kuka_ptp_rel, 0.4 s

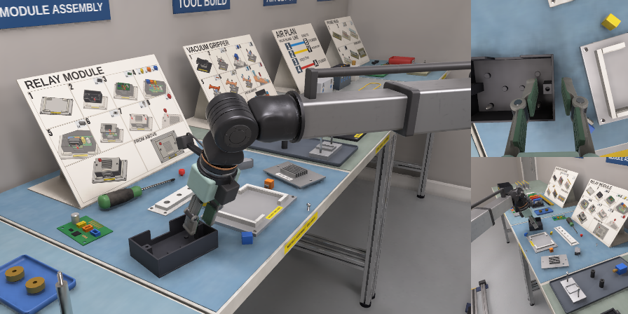R joints 41 91 170 170 -21 -80 -116, 630 -614 41, -10 -38 -92, -97 24 0, 33. Torso joints 611. Camera 1189 -180 446, -78 -50 -37, -53 85 -1

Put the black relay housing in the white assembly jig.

PTP_REL {A1 -0.04, A2 -0.13, A3 0.1, A4 0.0, A5 -0.06, A6 0.02, A7 0.33}
